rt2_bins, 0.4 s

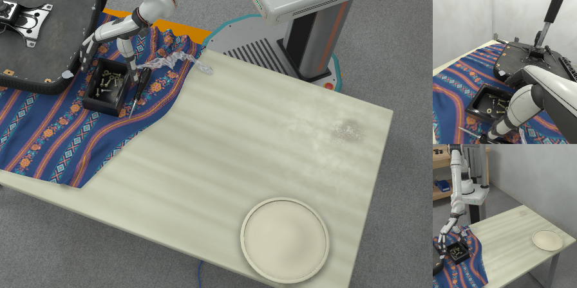R 695 130 81, 27 34 -90, 78 -63 -1, 136, tips 21 -12 176, 30 145 178, 6 145 178, -18 146 173, -40 144 147. Camera 899 1139 1563, -24 -39 -89, -91 42 6

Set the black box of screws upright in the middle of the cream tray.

0 137 134 101 128 128 128 18 128 133 128 128 124 128 128 124 128 128 124 128 128 126 129
